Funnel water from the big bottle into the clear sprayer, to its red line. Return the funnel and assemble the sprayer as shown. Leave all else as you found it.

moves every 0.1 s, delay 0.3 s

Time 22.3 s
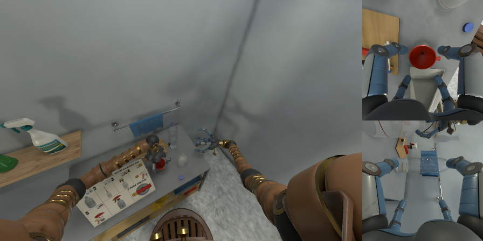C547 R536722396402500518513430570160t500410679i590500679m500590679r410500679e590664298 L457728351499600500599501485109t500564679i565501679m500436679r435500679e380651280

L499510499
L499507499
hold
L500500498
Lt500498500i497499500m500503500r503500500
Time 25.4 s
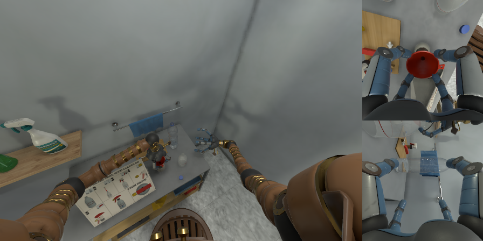C547 R536722396402500517513430570160t500410679i590500679m500590679r410500679e591664298 L459721351500600501599500484084t500552678i552500678m500448678r449501678e380650281

L545470509500509500500e529487539
L545470509500509499500e530485537
L542469508501509500500i491501498e529484535
L536470506501507500500e526485530
L529475505500506499500e522486524
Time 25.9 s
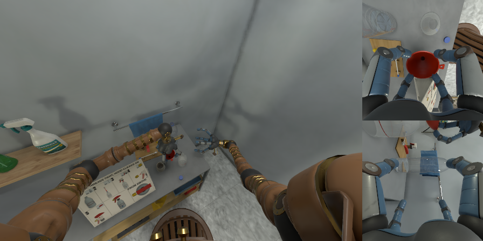C547 R536722396402500518513430570160t500410679i590500679m500590679r410500679e590664297 L480705356500600500595500469084t500552678i552500678m500448678r449501678e390644299

L521481504500504499500
L514486502500502499500
L506493500
hold
L499499499
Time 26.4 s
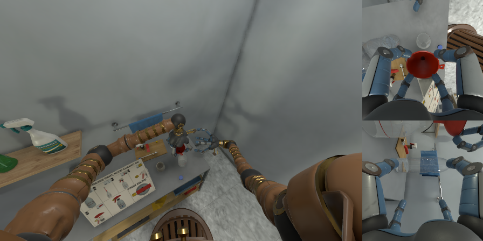C547 R535722396402500518513430570160t500410679i590500679m500590679r410500679e590665297 L497691360500600500591500459084t500552678i552500678m500449678r449501678e403636314

hold
L500500499
L502503499
L505506500500501500500
L508508502
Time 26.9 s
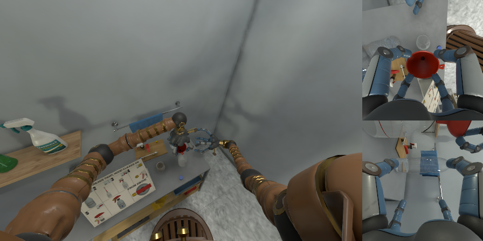C547 R536722396402500518513430570160t500410679i590500679m500590679r410500679e590665297 L498690360500600500591500458084t500552678i552500678m500449678r449501678e405635315

L510509502499500500500
L507513501
L503516500e504503499
L499517499e501503498
L498517499e501504497
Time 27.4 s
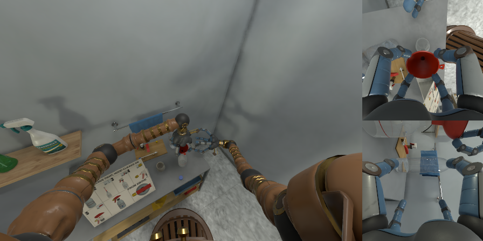C547 R536722396402500518513430570160t500410679i590500679m500590679r410500679e590665297 L502694361500600499591499458084t500552678i552500678m500449678r449501678e409636316

L498515499
L499512499
L500509499
L499506498
hold
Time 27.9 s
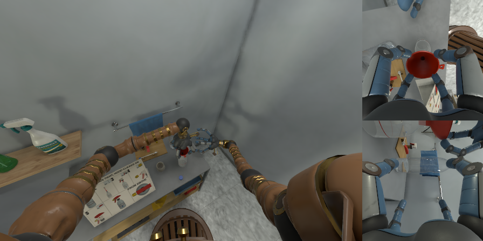C547 R536722396402500518513430570160t500410679i590500679m500590679r410500679e590665297 L502704362500600498591499458084t500552678i552500678m500449678r449501678e410638314

L499500499500500500500t500496499i493500498m500507498r508500498
Lt500499500i498500500m500502500r503500500
Lt500501500i501500500m500499500r499500500
Lt500501500i501500500m500499500r499500500
Lt500502500i502500500m500498500r498500500
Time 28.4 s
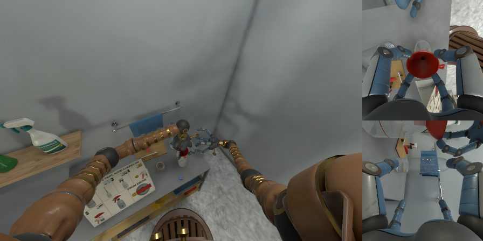C547 R536722396402500518513430570160t500410679i590500679m500590679r410500679e590665297 L503707362500600498591499458085t500553678i552500678m500448678r449501678e410640313

Lt500502500i502500500m500498500r498500500
Lt500506500i506500500m500494500r493500500
Lt500509500i510500500m500490500r490499500
Lm500491500r491499500
hold
hold
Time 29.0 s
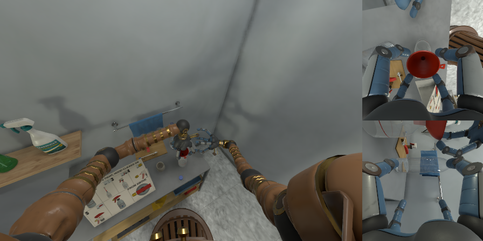C547 R535722396402500518513430570160t500410679i590500679m500590679r410500679e590665297 L503707362500600498591499458096t500558678i557500678m500443679r443501679e410640313

hold
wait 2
R491498499 L499488499
R483499501 L499478498
R476499502 L499475496502503500500e497489508
R472499503 L500477493504507501500
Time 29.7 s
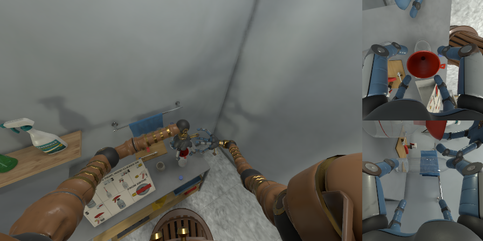C547 R535722396402500518513430570160t500410679i590500679m500590679r410500679e590665297 L503706361500600498591499458109t500564678i564500678m500436678r436500679e410640313

R469499504 L503485485508515503500
R467498504 L507494477512523505500
R467498504 L510500471513529507500e498488509
R467499504 L512503469513532509500e503483514
R466500504 L513506470512532512500e513482517
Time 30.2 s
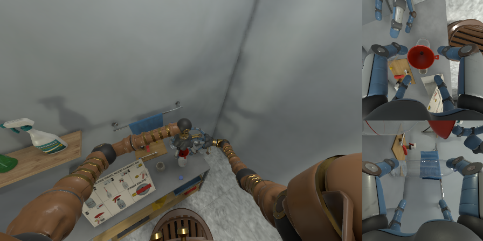C547 R521722398401500517512430570160t500410679i590500679m500590679r410500679e585666298 L504695357498600508582507443109t500564678i564500678m500436678r436500679e408636316

R466499504500500499500 L513508472511532514500e521480520
R467499504 L513511474509533516500e528479521
R468499505 L512514477507533518500e534480520
R467499505 L508520480506531520500e538483517
R467499504t500504500i497500500m500497500r503500500 L504525482505529520500e538486513
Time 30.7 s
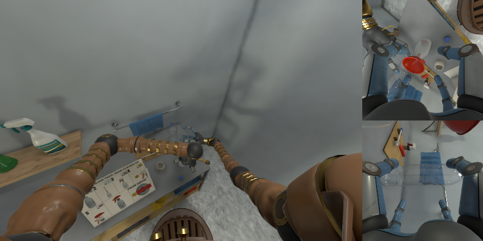C547 R502722402401500517512429570160t500410679i590500679m500590679r410500679e578666301 L511698343490593535530537412109t500564678i564500678m500436678r436500679e413627324

R467499504t500506500i495500500m500495500r505500500 L501527486503524518500e533491508
R466499504 L498526490502518515500e527496503
R466498504i495500500m500495500r505500500 L497521493502513511500e520499501
R468499504i495500500m500495500r505500500 L497515494501508507500e513500500
R472500503t500501500i495500500m500495500r505500500 L498507496500504503500
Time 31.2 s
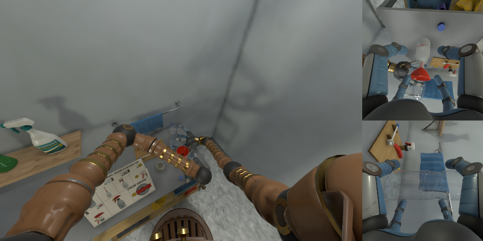C547 R484722405401500516512430570152t500415679i586500679m500586679r414500679e570664307 L513711335482583552466544417109t500564678i564500678m500436678r436500679e433618332

R476498503t500502500i495500500m500495500r505500500 L499501498
R482498501t500503500i495500500m500495500r505500500
R487498500t500504500i495500500m500495500r505500500
R493498499t500504500i495500500m500495500r505500500
R498498499t500504500i495500500m500495500r505500500
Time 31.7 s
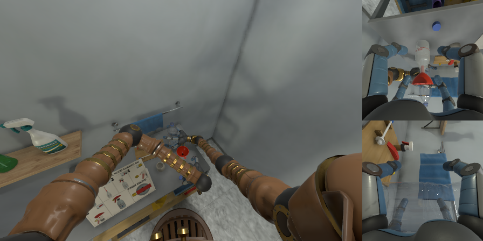C547 R468722408401500517512429570143t500417679i579500679m500579679r421500679e560660314 L513717333480581555453542422109t500564678i564500678m500436678r436500679e440618332

Rt500504500i495500500m500495500r505500500
Rt500504500i495500500m500495500r505500500
Rt500504500i495500500m500495500r505500500
Rt500505500i495500500m500495500r505500500
Rt500505500i495500500m500495500r505500500
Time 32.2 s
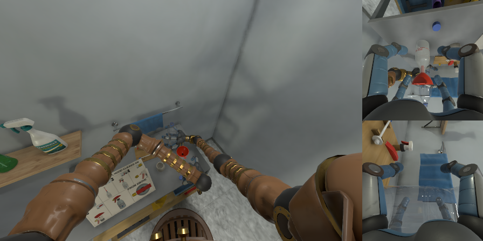C547 R466722408401500517512429570129t500423679i572500679m500572679r428500679e557659315 L513717333480581555453542422109t500564678i564500678m500436678r436500679e440618332

R500498498501500500500t500505500i495500500m500495500r505500500
Rt500505500i495500500m500495500r505500500
Rt500505500i495500500m500495500r505500500
R499498497t500505500i495500500m500495500r505500500
Rt500505500i495500500m500495500r505500500
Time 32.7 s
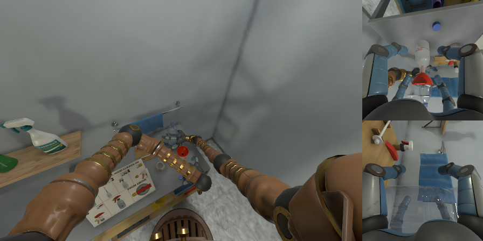C547 R466722408401500517512429570116t500430679i566500679m500566679r434500679e557659315 L513717333480581555453542422109t500564678i564500678m500436678r436500679e440618332

Rt500505500i495500500m500495500r501500500
Rt500505500i495500500m500495500r499500500
Rt500505500i495500500m500495500
Rt500499500i495500500m500495500
Rt500498500i495500500m500495500
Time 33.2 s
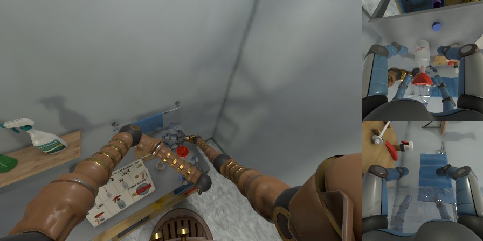C547 R466722408401500517512429569102t500438679i559500679m500559679r440500679e557659315 L513717333480581555453542422109t500564678i564500678m500436678r436500679e440618332

Ri495500500m500495500
Ri495500500m500495500
Ri495500500m500495500
Ri495500500m500495500
Ri501500500m500495500
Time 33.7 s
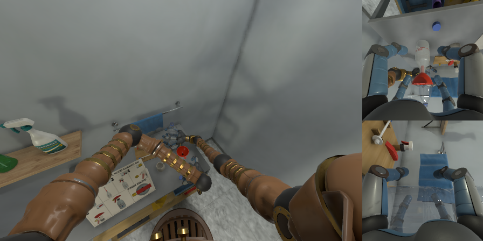C547 R466722408401500517512429569092t500439679i551500679m500551679r439500679e557659315 L513717333480581555453542422109t500564678i564500678m500436678r436500679e440618332

Rm500495500
Rm500495500
Rm500499500
Rt500505499i491500498m500494498r508500499
Rt500511498i483500495m500486495r517500497
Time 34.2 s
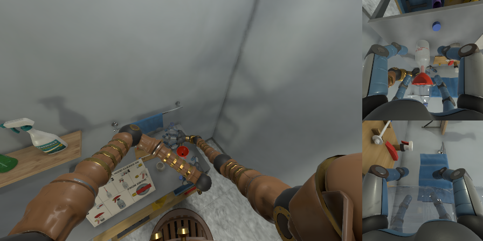C547 R466722408401500517512429569085t500439679i549500679m500543679r439500679e557659315 L513717333480581555453542422109t500564678i564500678m500436678r436500679e440618332

Rt500515497i478500493m500481492r522500495
Ri486500495r515500496
Rt500511497i489501497m500488496r511500497
Ri493501499m501494499r506500499
Rm501496501r504499500
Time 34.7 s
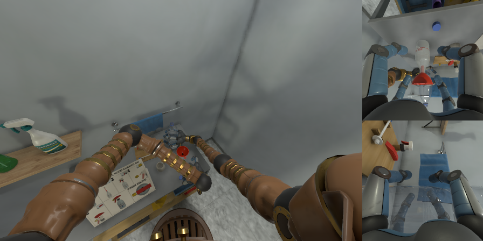C547 R466722408401500517512429569058t500451676i533499674m500528673r456500675e557659315 L513717333480581555453542422109t500564678i564500678m500436678r436500679e440618332

Rt500502500i495502499m502497500
Rm502495499
hold
hold
R500489498
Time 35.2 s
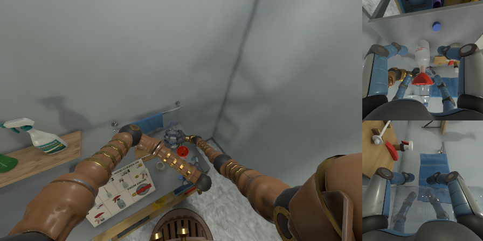C547 R466722408401500517512429569047t500458674i529499673m499525673r461500675e557659315 L513717333480581555453542422109t500564678i564500678m500436678r436500679e440618332

R500480498i496503499
R500477499505499499500m503497499e514505493
R501480498511498498500i497503500r502500499e510500500
R504484499516497497500m504497499e506497504
R505488499519497497500e503495507
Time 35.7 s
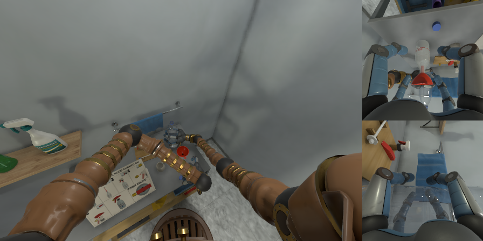C547 R466717408401500517512428569046t500458675i528499673m499523673r461500675e561662311 L513717333480581555453542422109t500564678i564500678m500436678r436500679e440618332

R507490499520497497500
R508491499520496497500i496504498
R508491499520496497500t500502500m504497499
R508492499521496497500
R508493498521496498500i497503499m505497499
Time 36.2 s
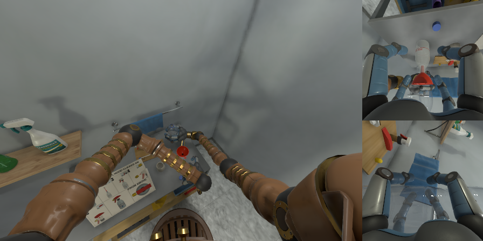C547 R469711408401500512505409542046t500458675i529499674m499523673r462500674e565662310 L513717333480581555453542422109t500564678i564500678m500436678r436500679e440618332

R508493499520496498500
R508493499520496498500
R508492499521497498500
R507492499521497499500r501499500
R507492499521496499500
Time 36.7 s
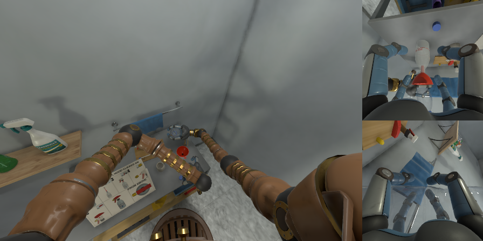C547 R474708408400500505501400504046t500458675i528499673m500524673r462500674e566660314 L513717333480581555453542422109t500564678i564500678m500436678r436500679e440618332

R507491499521496499500
R508491499521496499500t500502499i497504499r501500500e503490513
R508491499521496500500e503489513
R508491498521497500500e502491512
R506492498518497500500e500491510
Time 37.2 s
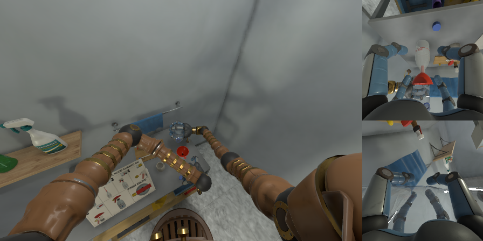C547 R479704408400500498501406465046t500458675i528499673m500524673r462500674e567657317 L513717333480581555453542422109t500564678i564500678m500436678r436500679e440618332

R506491498515497500500
R504493498512498500500
R503495499508499500500
R501497498504499499500
hold
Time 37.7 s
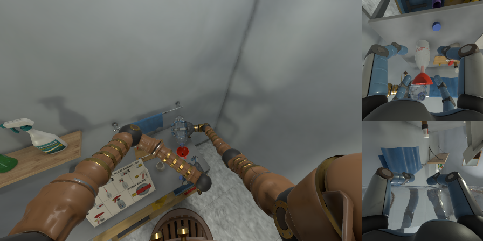C547 R483701408400500492505423437045t500459674i528500673m500524673r462500674e569654320 L513717333480581555453542422109t500564678i564500678m500436678r436500679e440618332

hold
Rm505497500
R499497499
R499496499502500499500
R499494499503501499500m504495498r501500500
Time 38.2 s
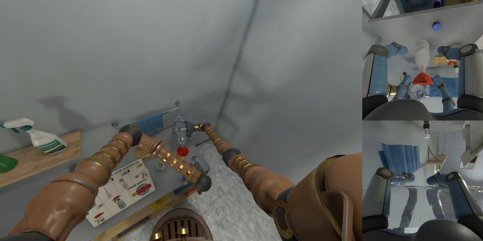C547 R484700408400500491506426433045t500459674i528500673m500524673r462500674e569654321 L513717333480581555453542422109t500564678i564500678m500436678r436500679e440618332

R500494498503501499500
R500494497503500500500i496504499
R499494498503500500500
R498494498503500499500t500505500i489500497m499489496r508499498
R499494498503500499500
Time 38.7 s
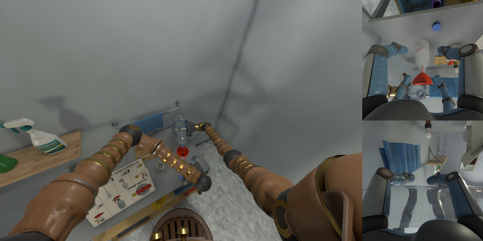C547 R484699408400500492505429430046t500459674i529500673m501525674r462500674e571655319 L513717333480581555453542422109t500564678i564500678m500436678r436500679e440618332

R500494498503500500500t500505500i489501497m500489496r508500498
R500494498503500500500t500505500i490502498m502490497r506500499
R499495498503500499500t500506499m502490497r506500499
R499495498502500499500t500506499i490503497r506499499
R499494498502500500500t500506499i489503496m503489496r506499499
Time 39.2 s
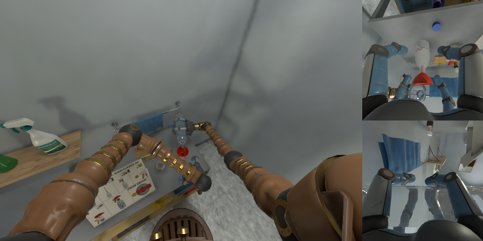C547 R484696408400500492506432427040t500461675i524498673m497520672r467501673e571656318 L513717333480581555453542422109t500564678i564500678m500436678r436500679e440618332

R499494498503500500500
R499495497
R499496497501500499500t500506499i490503497r506499499
hold
R499498499
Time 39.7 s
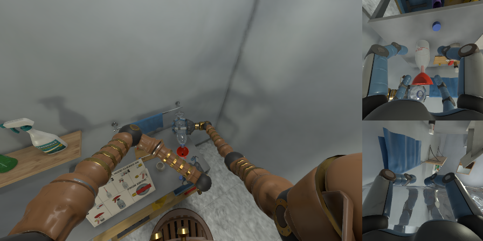C547 R484694408400500492506436424035t500464675i522497673m497518673r469501673e572656317 L513717333480581555453542422109t500564678i564500678m500436678r436500679e440618332

Ri489504496m503489496r507499498
hold
hold
hold
hold
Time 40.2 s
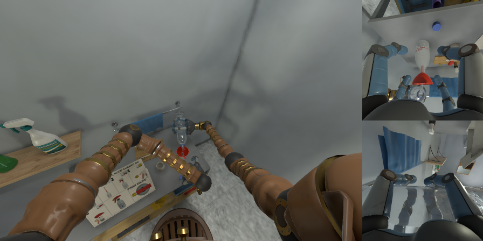C547 R484694407400500492506436423033t500465675i521496673m497518673r470501673e572657316 L513717333480581555453542422109t500564678i564500678m500436678r436500679e440618332

hold
hold
hold
hold
hold
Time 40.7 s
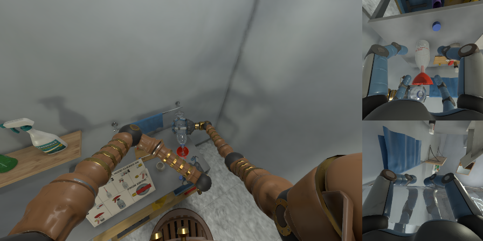C547 R484694407400500492506436423032t500466675i521496673m496517673r471501673e572657316 L513717333480581555453542422109t500564678i564500678m500436678r436500679e440618332

hold
hold
hold
hold
hold
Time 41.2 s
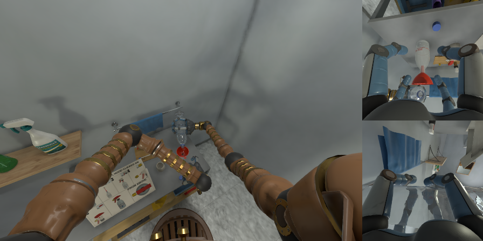C547 R484694407400500492506436423032t500466675i521496673m496517673r471501673e572657316 L513717333480581555453542422109t500564678i564500678m500436678r436500679e440618332

hold
hold
hold
R499497498
R499497498501500499500
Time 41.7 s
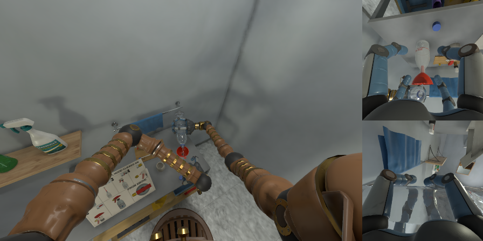C547 R484694407400500492506436423032t500466675i521496673m496517673r471501673e572657316 L513717333480581555453542422109t500564678i564500678m500436678r436500679e440618332

hold
hold
hold
hold
hold
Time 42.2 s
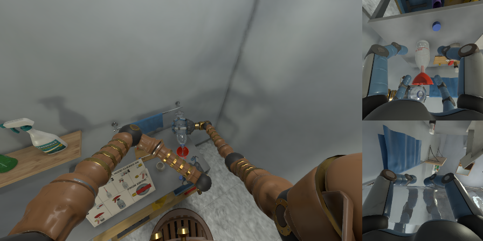C547 R483693407400500492506437423032t500466675i521496673m496517673r471501673e572657316 L513717333480581555453542422109t500564678i564500678m500436678r436500679e440618332

hold
hold
hold
hold
R500497498
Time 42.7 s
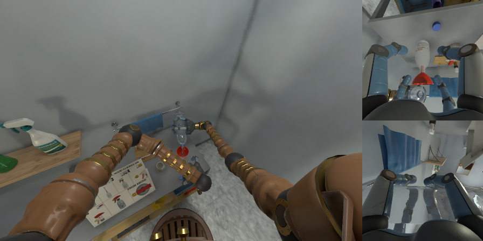C547 R483693407400500492506437423032t500466675i521496673m496517673r471501673e572657316 L513717333480581555453542422109t500564678i564500678m500436678r436500679e440618332

hold
hold
hold
hold
hold
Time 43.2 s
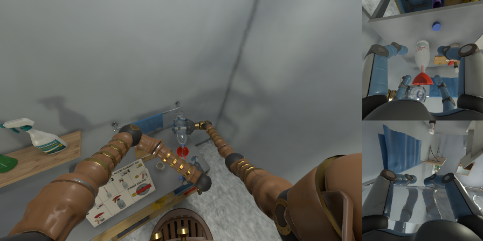C547 R484693407400500492506437422032t500466675i521496673m496517673r471501673e573657316 L513717333480581555453542422109t500564678i564500678m500436678r436500679e440618332

hold
hold
hold
hold
hold
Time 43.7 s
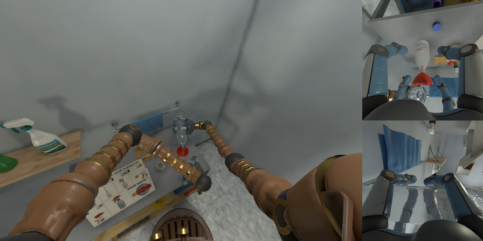C547 R484693407400500492506437423032t500466675i521496673m496517673r471501673e573657316 L513717333480581555453542422109t500564678i564500678m500436678r436500679e440618332

hold
hold
hold
hold
hold
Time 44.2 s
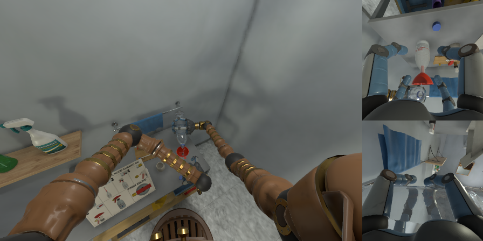C547 R484693407400500492506437423032t500466675i521496673m496517673r471501673e573657316 L513717333480581555453542422109t500564678i564500678m500436678r436500679e440618332

hold
hold
hold
R499497498501500500500
R499495498502500500500
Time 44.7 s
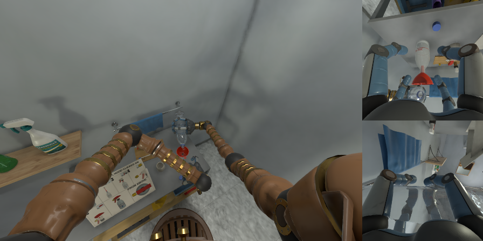C547 R484693407400500492506437423032t500466675i521496673m496517673r471501673e573657316 L513717333480581555453542422109t500564678i564500678m500436678r436500679e440618332

hold
hold
hold
hold
hold
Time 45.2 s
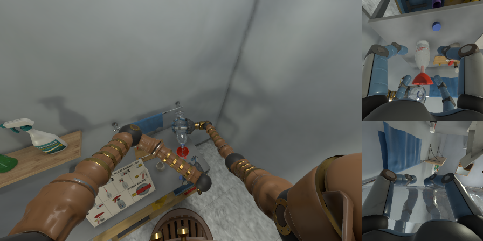C547 R484692407400500492506439421032t500466675i521496673m496517673r471501673e573657315 L513717333480581555453542422109t500564678i564500678m500436678r436500679e440618332

hold
hold
hold
hold
hold
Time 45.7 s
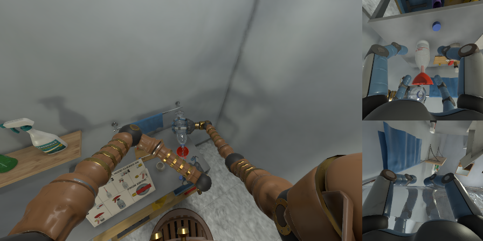C547 R484692407400500492506439421032t500466675i521496673m496517673r471501673e573657315 L513717333480581555453542422109t500564678i564500678m500436678r436500679e440618332

R499499499
R499499499499500499500
R499499498
hold
hold
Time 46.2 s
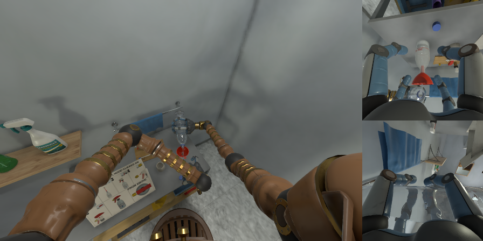C547 R484692407400500492506439421032t500466675i521496673m496517673r471501673e573657316 L513717333480581555453542422109t500564678i564500678m500436678r436500679e440618332

hold
hold
hold
hold
hold
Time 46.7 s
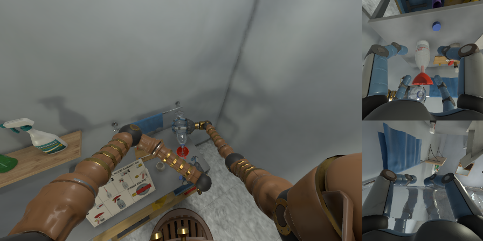C547 R484693407400500492506438422032t500466675i521496673m496517673r471501673e573657316 L513717333480581555453542422109t500564678i564500678m500436678r436500679e440618332

hold
hold
R499497498501500499500
R499496498
hold
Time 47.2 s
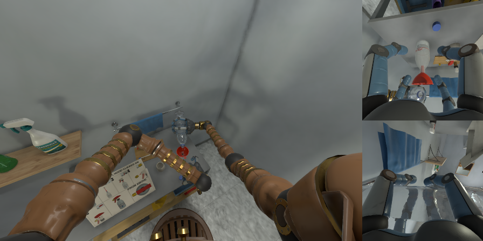C547 R484693407400500492506438422032t500466675i521496673m496517673r471501673e573657316 L513717333480581555453542422109t500564678i564500678m500436678r436500679e440618332

hold
hold
hold
hold
hold
